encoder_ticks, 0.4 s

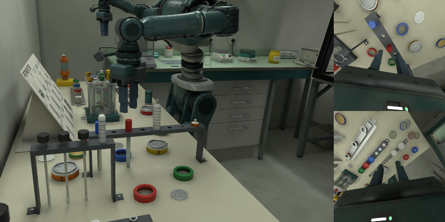R joints 86 85 -69 112 -83 106 60, 359 -418 329, 0 0 -100, -53 -85 0, 34. L joints 87 80 -94 77 -89 84 131, 416 573 203, -1 0 -100, -71 -71 0, 36. Torso joints 494. Base. Camera 569 1323 449, -32 -89 -32, -95 32 5
3027,3014,1264,3324,1099,3255,2735,34,3040,2964,983,2920,1033,3004,3540,36,494,0,0,2048

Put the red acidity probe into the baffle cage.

3027,3014,1264,3324,1099,3255,2735,34,3028,2961,978,2920,1033,2987,3542,36,494,0,0,2048
